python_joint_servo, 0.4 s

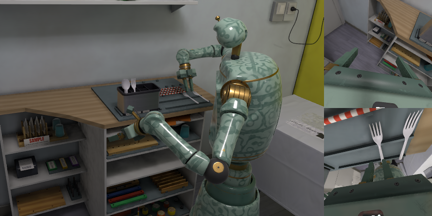R joints 95 93 -92 123 -96 106 -133, 294 -346 79, -31 43 -85, -80 -60 -1, 24. L joints 18 52 -1 122 -137 69 160, 535 298 93, 71 -41 -57, -49 -87 1, 110. Torso joints 273. Base. Camera 228 1472 782, 11 -90 -42, -99 -15 7
right.servo_j([1.661, 1.621, -1.608, 2.147, -1.667, 1.855, -2.326])
right.gripper.move(0.024)
left.servo_j([0.306, 0.913, -0.022, 2.126, -2.398, 1.206, 2.785])
left.gripper.move(0.110)
torso.move(0.273)
base.move(0.000, 0.000, 0.000)

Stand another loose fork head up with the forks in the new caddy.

right.servo_j([1.633, 1.648, -1.626, 2.107, -1.645, 1.870, -2.410])
left.servo_j([0.306, 0.913, -0.023, 2.127, -2.400, 1.207, 2.787])
